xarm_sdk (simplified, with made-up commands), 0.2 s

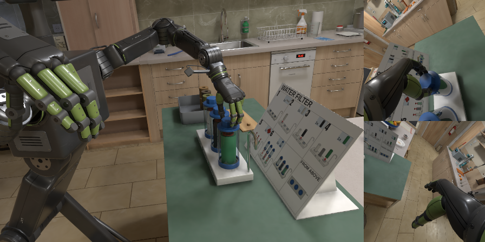R 309 -383 462, 0 0 -100, 100 0 0, 96, tips 15 -12 123, 21 106 124, 4 106 125, -13 107 122, -28 104 102. L 511 162 212, 1 0 -100, -67 74 0, 40, tips 14 -19 125, 24 -74 126, 6 -73 126, -10 -43 55, -22 -42 51. Base. Camera 543 -652 595, -21 88 -42, 98 19 -9
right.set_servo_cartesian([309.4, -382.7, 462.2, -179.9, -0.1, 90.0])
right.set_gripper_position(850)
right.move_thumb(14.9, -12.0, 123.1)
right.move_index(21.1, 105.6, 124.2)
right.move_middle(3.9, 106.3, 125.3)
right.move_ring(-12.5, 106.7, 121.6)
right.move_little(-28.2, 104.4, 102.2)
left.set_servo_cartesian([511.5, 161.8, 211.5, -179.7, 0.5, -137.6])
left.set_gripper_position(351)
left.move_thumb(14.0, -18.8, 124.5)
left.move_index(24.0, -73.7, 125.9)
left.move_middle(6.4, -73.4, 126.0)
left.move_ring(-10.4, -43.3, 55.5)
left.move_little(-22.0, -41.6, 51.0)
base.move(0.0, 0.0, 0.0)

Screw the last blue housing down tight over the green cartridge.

right.set_servo_cartesian([309.2, -382.8, 462.2, -180.0, 0.0, 90.0])
left.set_servo_cartesian([510.5, 161.2, 212.5, -179.8, 0.5, -154.2])
left.set_gripper_position(223)
left.move_thumb(16.3, -35.0, 121.4)
left.move_index(22.8, -62.6, 123.8)
left.move_middle(6.3, -62.9, 122.6)
left.move_ring(-10.2, -42.8, 55.5)
left.move_little(-21.4, -41.1, 51.9)
base.move(-0.1, 0.0, 0.0)
